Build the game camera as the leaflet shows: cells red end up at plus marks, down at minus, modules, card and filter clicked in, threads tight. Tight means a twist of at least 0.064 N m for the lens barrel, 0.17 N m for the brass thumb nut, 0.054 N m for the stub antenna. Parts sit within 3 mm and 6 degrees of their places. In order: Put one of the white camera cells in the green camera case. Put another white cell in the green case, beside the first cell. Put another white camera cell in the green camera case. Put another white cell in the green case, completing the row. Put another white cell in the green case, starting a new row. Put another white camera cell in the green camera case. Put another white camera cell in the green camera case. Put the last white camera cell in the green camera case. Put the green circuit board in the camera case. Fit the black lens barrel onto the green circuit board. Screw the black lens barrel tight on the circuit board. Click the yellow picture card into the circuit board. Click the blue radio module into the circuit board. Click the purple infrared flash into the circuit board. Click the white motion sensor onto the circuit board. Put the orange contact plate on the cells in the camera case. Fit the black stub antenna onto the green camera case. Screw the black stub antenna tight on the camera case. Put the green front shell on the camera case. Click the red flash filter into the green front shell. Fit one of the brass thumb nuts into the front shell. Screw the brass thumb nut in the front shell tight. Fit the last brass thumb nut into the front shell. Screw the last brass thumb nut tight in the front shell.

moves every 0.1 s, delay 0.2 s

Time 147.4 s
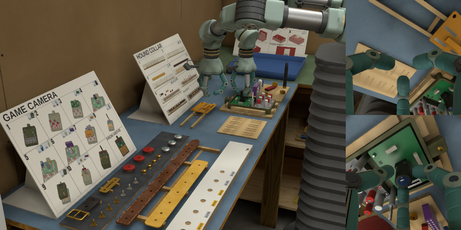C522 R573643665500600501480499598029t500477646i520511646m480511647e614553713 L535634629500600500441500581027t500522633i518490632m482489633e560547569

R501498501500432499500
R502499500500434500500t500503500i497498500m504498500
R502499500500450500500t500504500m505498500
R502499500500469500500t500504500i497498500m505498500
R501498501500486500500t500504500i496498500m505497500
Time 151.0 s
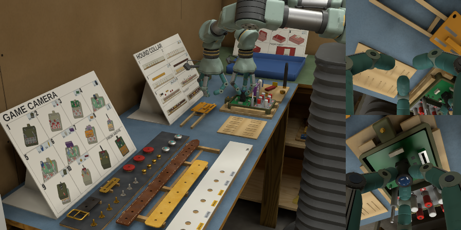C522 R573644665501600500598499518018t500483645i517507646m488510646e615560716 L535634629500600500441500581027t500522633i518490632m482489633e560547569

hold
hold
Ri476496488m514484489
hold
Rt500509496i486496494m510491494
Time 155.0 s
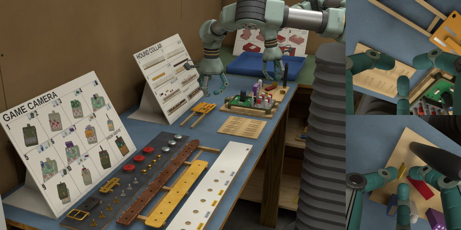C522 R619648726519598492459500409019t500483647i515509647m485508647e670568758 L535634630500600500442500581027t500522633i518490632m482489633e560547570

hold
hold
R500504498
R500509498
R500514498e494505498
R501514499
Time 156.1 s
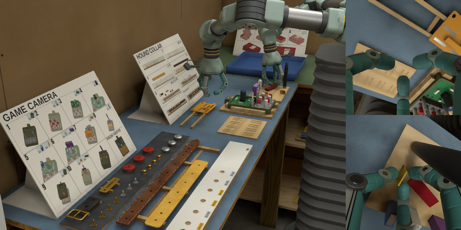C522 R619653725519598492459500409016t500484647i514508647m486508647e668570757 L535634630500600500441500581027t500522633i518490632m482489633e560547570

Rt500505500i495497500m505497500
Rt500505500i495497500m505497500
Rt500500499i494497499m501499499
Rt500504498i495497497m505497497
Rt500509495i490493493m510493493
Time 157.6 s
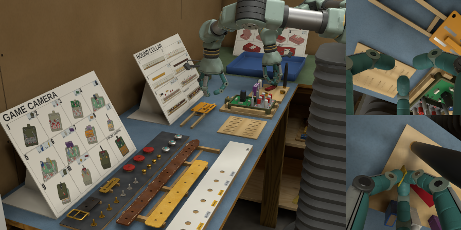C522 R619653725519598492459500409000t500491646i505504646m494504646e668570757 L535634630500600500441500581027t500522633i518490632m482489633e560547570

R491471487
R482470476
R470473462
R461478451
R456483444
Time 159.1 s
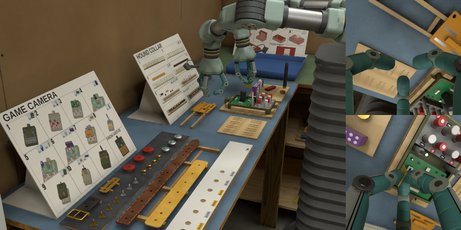C522 R578636676520598492459501409000t500491646i505504646m494504646e621567725 L534634629500600500442500581027t500522633i518490632m482489633e560547569

R501506500
hold
hold
Rt500513493i487491491m516491490
hold
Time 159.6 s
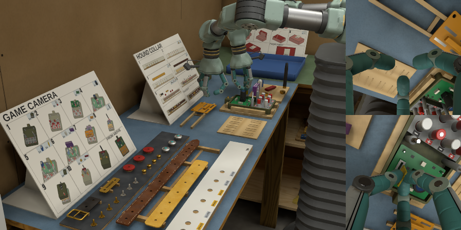C522 R575642673519598492459500409000t500491646i505504646m494504646e618570720 L535634630500600500442500581027t500522633i518490632m482489633e560547569

hold
R502499501i485490489
Rt500514492
R502499501
R502499501
Rm515490489
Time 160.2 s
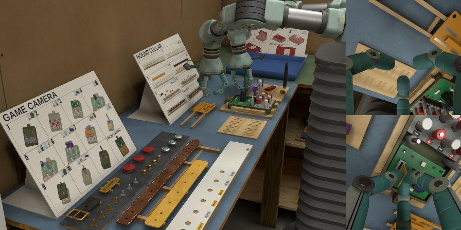C522 R575642673519598492459500409000t500491646i505504646m494504646e618570721 L535634629500600500441500581027t500522633i518490632m482489633e560547569

hold
hold
R501499500501501499500
R501501501501503496500
R500501501501504495500
R501501500501503496500
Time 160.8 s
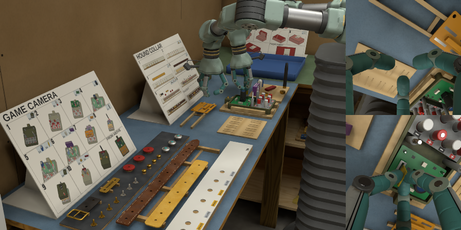C522 R575642673519598492459501409000t500491646i505504646m494504646e618570721 L535634629500600500441500581027t500522633i518490632m482489633e560547569

R501501500
R502502500
R502504501
R502505500
R501505500
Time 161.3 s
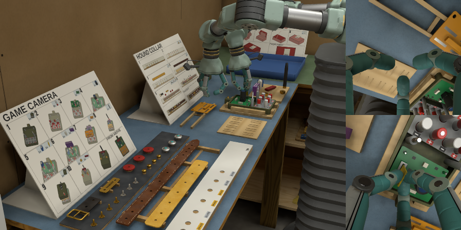C522 R575643673524597493456504410000t500491646i505504646m494504646e617571719 L535634629500600500442500581027t500522633i518490632m482489633e560547569

R501505500
R501505500
R502505500
R502506500
R502507500
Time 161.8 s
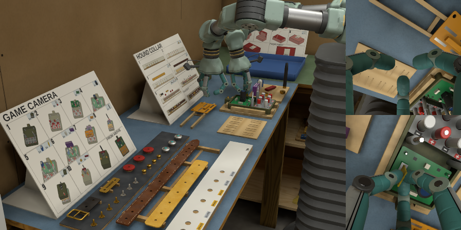C522 R575645673524597493456504410000t500491646i505504646m494504646e617572718 L535634629500600500441500581027t500522633i518490632m482489633e560547569

R502507500t500513493
hold
hold
hold
R501501501
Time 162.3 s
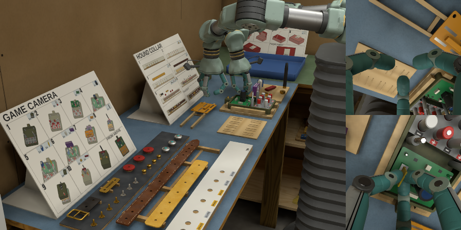C522 R575647673524597493456504410000t500491646i505504646m494504646e617573718 L535634629500600500441500581027t500522633i518490632m482489633e560547569

R501499501t500510495i489493493m511493493
Rt500503499i496497498m504497498
Rt500499500i501500500m499500500
Rt500498500i502501500m498501500
Rt500497499i503501499m497501499
Rt500497499i503501499m497501499
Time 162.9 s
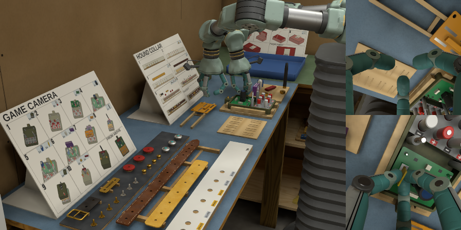C522 R575647673524597493456504410002t500489647i507505647m493505646e617573718 L535634629500600500442500581027t500522633i518490632m482489633e560547570

Ri502501500m497501500
Rt500499500
R502496500i502501500
R502487500i502501500m499501500
R503476503500500501500t500496500i506503500m495503500
R508471513500499502500t500491501i509505501m491505501
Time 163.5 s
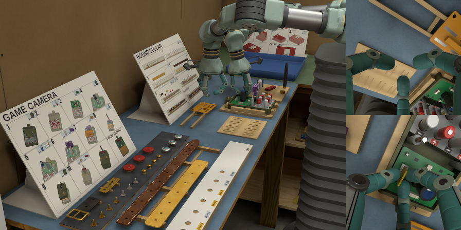C522 R575647673524597493456504410009t500486646i510506646m490506646e617573718 L535634629500600500442500581027t500522633i518490632m482489633e560547569

R515474526500499503500m491505501
R523482542501498505500
R529490555502497507500t500498500i503501500
R534497565502496508500
R537502569502495509500
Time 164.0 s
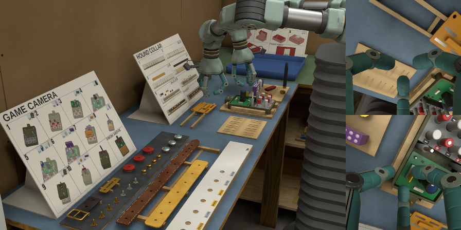C522 R579637681520598493457503410028t500478647i519511647m481511647e623566727 L534634629500600500441500581027t500522633i518490632m482489633e560547569

R538504570502495509500
R536505568503495509500e561497540
R533509562503496508500e557498532
R529514553502497506500
R521519538502498505500
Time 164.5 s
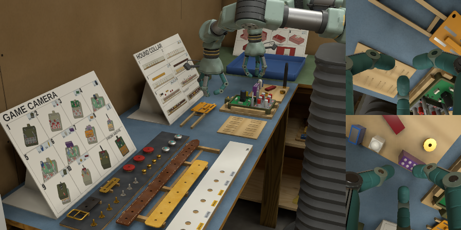C522 R594638711507600497463500407030t500477647i520511647m480512647e648564749 L535634630500600500441500581027t500522633i518490632m482489633e560547569

R513521523
R506515510
R503507503
hold
hold
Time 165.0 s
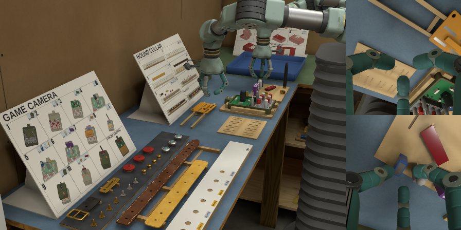C522 R602646727500600500466500406030t500477647i520511647m480512647e664567756 L535634630500600500441500581027t500522633i518490632m482489633e560547569

hold
hold
hold
R500498498
hold
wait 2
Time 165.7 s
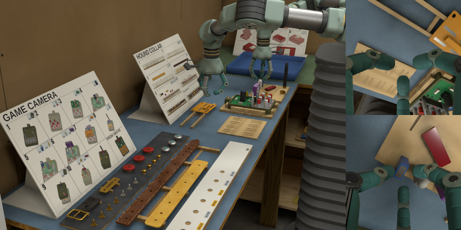C522 R603647727500600500466500406030t500477647i520511647m480512647e664567756 L535634630500600500442500581027t500522633i518490632m482489633e560547570

R501509499500498501500
R501518499500497501500
R502518499
Rt500505500i496498500m504497500
Rt500506500
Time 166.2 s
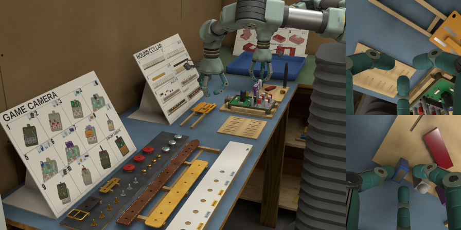C522 R602650727500600500468500405030t500477647i520511647m480512647e664569756 L535634630500600500441500581027t500522633i518490632m482489633e560547569

Ri496498500m504497500
Rt500506500i495498500m505497500
Rt500501500i499500500m501499500
Rt500507497i492495496m508495496
Rt500513493i485490491m516491490
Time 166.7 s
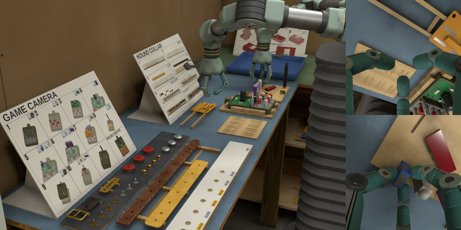C522 R603652727500600500468500405021t500483648i516510647m484509647e664570755 L535634630500600500441500581027t500522633i518490632m482489633e560547569

Rt500517490i480487487m520488486
Rt500517491i486489491m517487489
Rt500518490i491488493m509488493
Rt500517491i493488494m506488495
Ri493487494m505487495
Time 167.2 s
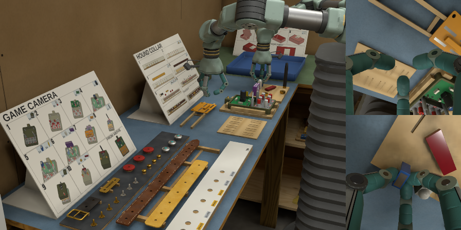C522 R602652727500600500468500405009t500484646i507508643m494508642e664570755 L535634630500600500441500581027t500522633i518490632m482489633e560547569

hold
Ri494486494m505486495
R500496499500499500500
R500485499500496500500t500518491i495486494m504486495
R499471497500491500500
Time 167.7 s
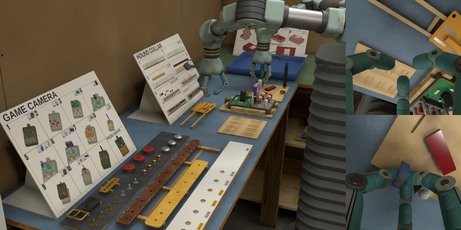C522 R603652727500600500468500405009t500483646i507508644m494508643e664570755 L535634630500600500441500581027t500522633i518490632m482489633e560547569

R497458492500481500500i496487494m503485494
R494452485500471500500
R491455476500465500500t500520490i497486495m502485495
R488464470500462500500
R486475466499462501500i498486495m501485495
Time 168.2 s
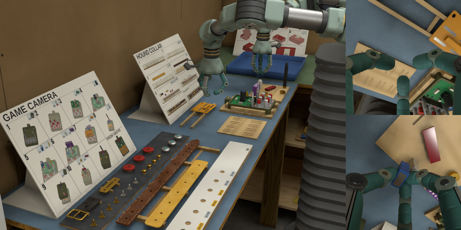C522 R601638724499600500493500400009t500483647i507507644m494507643e663563756 L535634630500600500441500581027t500522633i518490632m482489633e560547569

R484483465499461501500e470484485
R484489464499460501500t500520489i499486495m500485496
R484492463500459501500
R484494463500459501500
R483494463500458502500
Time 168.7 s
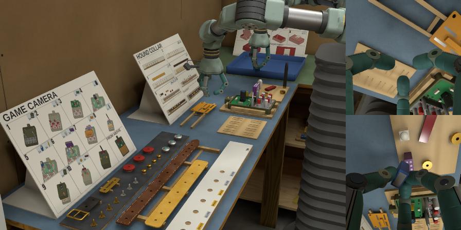C522 R594629710499600498551499414009t500482647i507506644m493507644e652554751 L535634630500600500441500581027t500522633i518490632m482489633e560547570

R484495464499458502500
R484495464499458502500
R485496465500458502500
R485495465500457502500
R485495464500457502500
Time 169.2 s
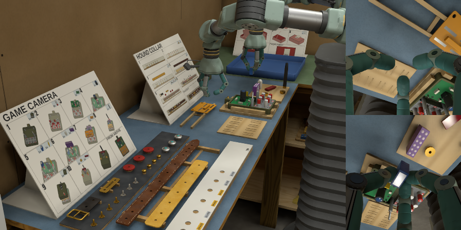C522 R586627694498600497592500462009t500482647i507506644m493507644e639551742 L535634630500600500441500581027t500522633i518490632m482489633e560547569

R484495464500458502500t500521489
R484496463500458502500
R483497463500458503500
R483499462500459503500
R484503463500461503500
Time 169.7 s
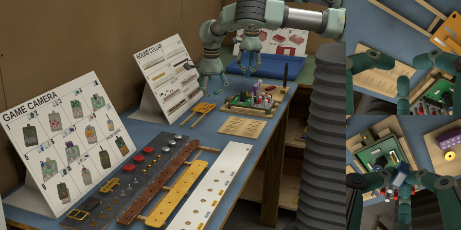C522 R578625678498600496597503526009t500482647i507506644m493507644e627548731 L535634630500600500441500581027t500522633i518490632m482489633e560547569

R486510466500464502500t500522488i500486496m500486496
R488518470500466502500
R490528475500468502500
R492536481500469503500
R496537488500475502500
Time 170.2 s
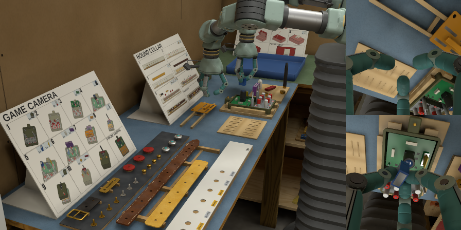C522 R571630663498600495567505574009t500482647i507506644m493507644e617549718 L535634629500600500441500581027t500522633i518490632m482489633e560547569

R499532494500483502500
R500519499
R502509500500497501500
hold
R502499500
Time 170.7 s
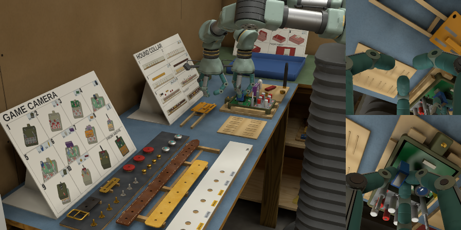C522 R569643658497600495542506590009t500482647i507506644m493507644e613558712 L534635629500600500442500581027t500522633i518490632m482489633e560547569

hold
R501498500500500500500
hold
R502499500500501500500
R502501501500502500500
R502502501499503499500
hold
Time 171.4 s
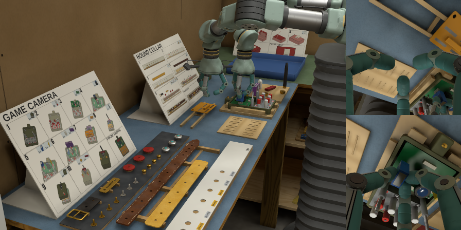C522 R569644658497600495542506590009t500482647i507506644m493507644e613559712 L534634629500600500441500581027t500522633i518490632m482489633e560547569

R502501500
R502502500
R502503500
R501504500
R501505500
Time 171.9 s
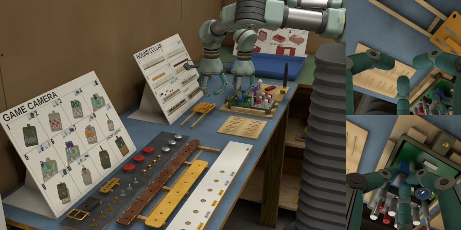C522 R569645658498600494545507589009t500482647i508506644m493507644e613560712 L535634629500600500441500581027t500522633i518490632m482489633e560547569

R501506500
R501507500
R502508500
R502509500
R502510500
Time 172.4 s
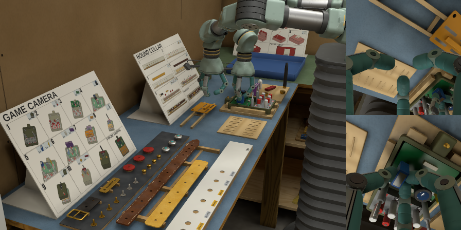C522 R569646658497600494545507589009t500483647i508507644m493507644e613561712 L535634629500600500441500581027t500522633i518490632m482489633e560547569

R502510500
hold
Rt500518491i488491491m512490491
hold
hold
R502503501501500500500
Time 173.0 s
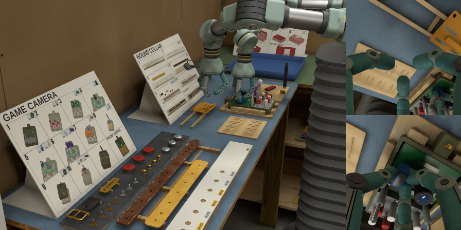C522 R569648658497600494545507589009t500483647i507507644m493507643e613562712 L535634629500600500441500581027t500522633i518490632m482489633e560547570

R502501501t500513494i492492494m508492494
Rt500504498i497497498m503497498
Rt500499500i501500500m499500500
Rt500498500i502501500m498501500
Rt500497500i503501500m497501500
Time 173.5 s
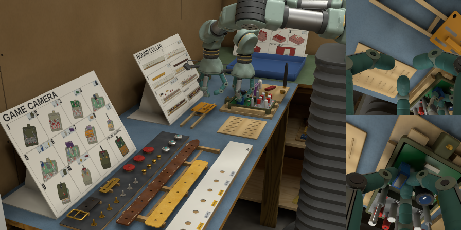C522 R569648658497600494544507589009t500484646i506508643m494508643e613562712 L535634629500600500441500581027t500522633i518490632m482489633e560547570

Rt500497500i503502500m497502500
Rt500497500m497502500
Ri503502501m497501501
R502496501t500499500i506501502m494501502
R502486501500501500500i507501503m493500503
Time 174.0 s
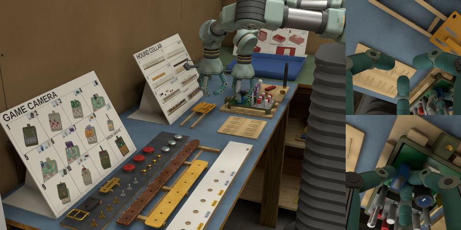C522 R569649658497600494545506589016t500479646i509510643m491510643e613562712 L534634629500600500442500581027t500522633i518490632m482489633e560547569

R502475502500504499500t500496500i510502502m490502502
R503468505499509499500t500488500i515506502m485506502
R505468511499515498500t500480500i520510501m480510501
R509474519499520496500t500480500i519510501m480511501
R511480526500524495500
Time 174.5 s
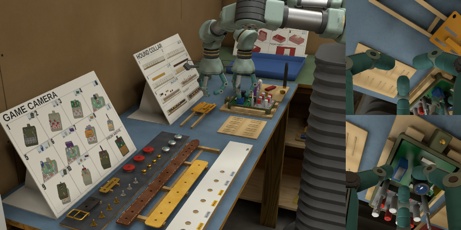C522 R569642659498600494549506587033t500474646i520513646m480512646e613558713 L534634629500600500442500581027t500522633i518490632m482489633e560547569

R513487531500528494500i507504500
R514492535500531494500
R515497538501535494500
R517501540502538493500
R518503542503541492500
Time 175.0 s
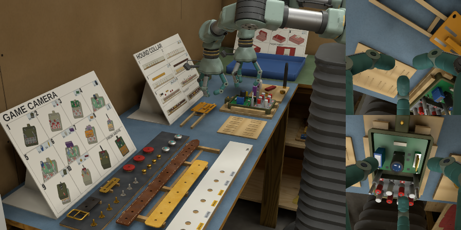C522 R574634670502600494577502563075t500454646i539523647m461523647e619553722 L535634629500600500441500581027t500522633i518490632m482489633e560547569

R518505544503543492500
R518507545503543492500
R518510544504541492500
R517513541504536493500
R515516535504530494500
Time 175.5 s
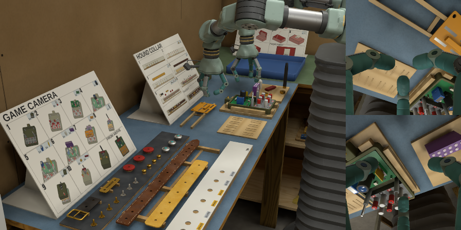C522 R581636689509599493599491506076t500454646i539523647m460523647e629555734 L535634630500600500441500581027t500522633i518490632m482489633e560547569

R512518526503523495500
R508519517502516496500
R505513508502509498500
R502506503
hold
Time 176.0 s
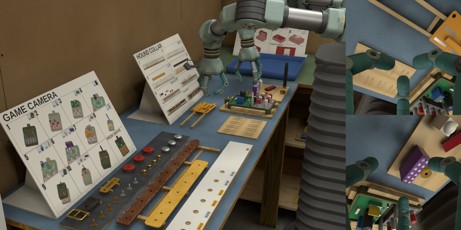C522 R587642702515599492592483464076t500454646i539523647m460523647e636560740 L535634630500600500441500581027t500522633i518490632m482489633e560547569

hold
hold
R502504500
R503510500
R503514500
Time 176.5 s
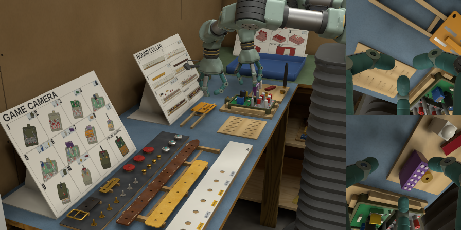C522 R587645704516598493589483459076t500454646i539523647m460523647e636561740 L535634630500600500441500581027t500522633i518490632m482489633e560547569

R502514500
R501509500
Rt500504500i496498500m504498500
Rt500505500i496497500m504497500
R501498499t500505500i496497500m504497500
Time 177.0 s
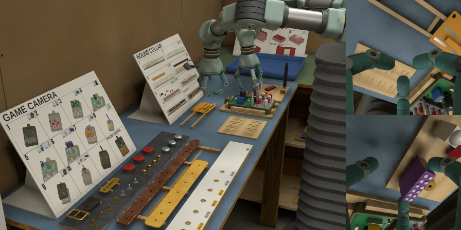C522 R588650704516598493590482459076t500454646i539523647m460523647e636565740 L535634630500600500441500581027t500522633i518490632m482489633e560547569

Rt500505500i495497500m505497500
Rt500505500i500501500m500500499
Rt500505500i500501500m500501500
Rt500505500
Rt500505500
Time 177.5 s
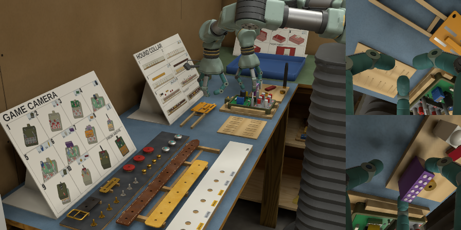C522 R588651704516598493590483459066t500462647i537520647m463521647e636565740 L535634630500600500442500581027t500522633i518490632m482489633e560547569

Rt500505500
Rt500505500
Rt500505500
Rt500505500
Rt500505500
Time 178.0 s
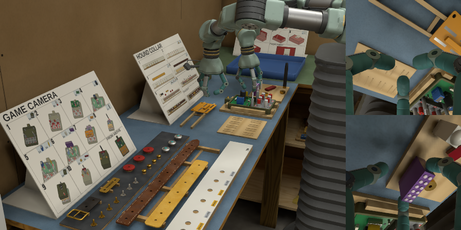C522 R588651704516598493590483459062t500469646i537521647m462522647e636565740 L535634630500600500441500581027t500522633i518490632m482489633e560547569

Rt500505500
Rt500505500
Rt500505500
Rt500505500
Rt500505500
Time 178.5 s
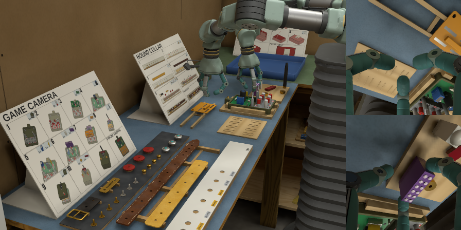C522 R588651704516598493590483459057t500477646i537521647m462522647e636565740 L535634630500600500441500581027t500522633i518490632m482489633e560547569

Rt500505500
Rt500505500
Rt500505500
Rt500505500
Rt500505500
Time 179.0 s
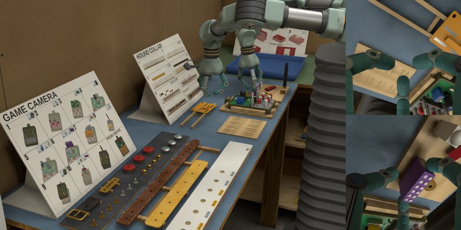C522 R588651704516598493590483459052t500484647i537521647m462522647e636565740 L535634630500600500441500581027t500522633i518490632m482489633e560547569

Rt500505500
Rt500505500
Rt500505500
Rt500505500
Rt500504497i491495498m508495498
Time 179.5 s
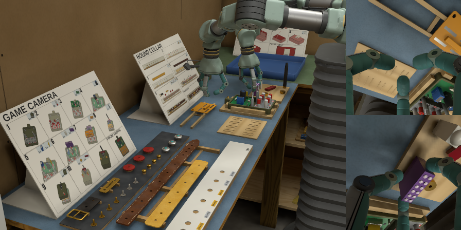C522 R588651704516598493590483459047t500492647i537521647m462522647e636565740 L535634630500600500441500581027t500522633i518490632m482489633e560547569

Rt500510493i481489495m519489495
Rt500516488i472484489m528484490
Rt500515489i470485488m530485488
Rt500511492i471488488
Rt500509494m529488489
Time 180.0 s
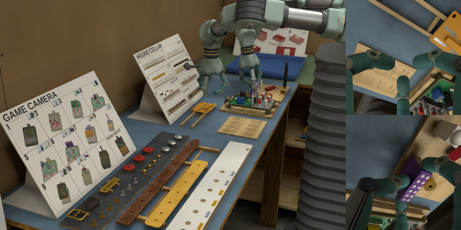C522 R588651704516598493590483459036t500501642i535515646m464516646e636565740 L535634630500600500441500581027t500522633i518490632m482489633e560547569

Rm529489489
Ri471489489
Ri471490489
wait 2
Ri471491489
Rm529490489
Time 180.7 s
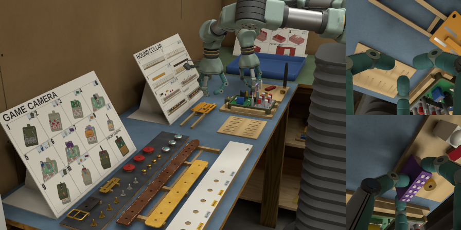C522 R588651704516598493590483459035t500501642i534514646m465515646e636565740 L535634630500600500441500581027t500522633i518490632m482489633e560547569

hold
hold
hold
Rm530490489
hold
hold
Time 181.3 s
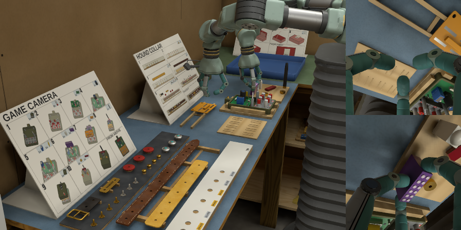C522 R588651704516598493590483459036t500502642i534515646m465515646e636565740 L535634630500600500441500581027t500522633i518490632m482489633e560547569

hold
hold
hold
Rm530491489
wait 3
Ri470491489
hold
hold
